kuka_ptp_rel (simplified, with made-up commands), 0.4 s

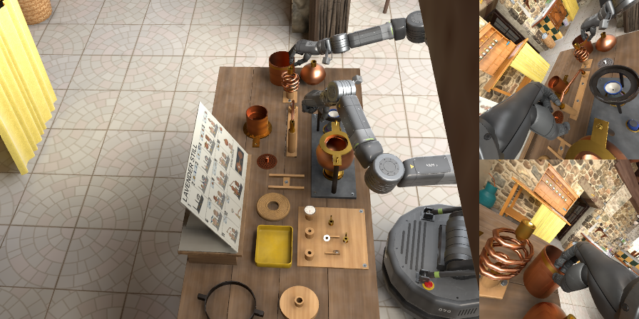R joints 98 46 -102 66 40 -27 63, 767 -367 103, 45 -4 -89, 89 -7 46, 0, tips 14 38 123, 23 53 125, 3 52 125, -10 42 56, -22 41 51. L joints 106 28 -79 86 79 -69 26, 604 45 228, 3 -2 -100, -83 56 -4, 24, tips 15 -19 125, 15 -74 126, 6 -43 74, -10 -40 66, -22 -39 59. Torso joints 187. Base. Camera 411 1479 1636, 21 -63 -75, -96 -26 -5

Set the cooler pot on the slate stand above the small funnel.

R: PTP_REL {A1 9.28, A2 1.25, A3 -4.10, A4 1.61, A5 14.01, A6 -0.76, A7 -11.19}
R: SET_thumb({thumb_x -1.8, thumb_y -0.2, thumb_z 0.5})
R: SET_index({index_x -0.5, index_y -1.2, index_z -0.3})
R: SET_middle({middle_x 0.7, middle_y -1.2, middle_z -0.1})
R: SET_ring({ring_x 0.5, ring_y 1.5, ring_z -1.6})
R: SET_little({little_x -0.7, little_y 1.8, little_z -0.6})
L: PTP_REL {A1 -0.07, A2 0.08, A3 -0.02, A4 0.11, A5 -0.03, A6 0.05, A7 0.04}
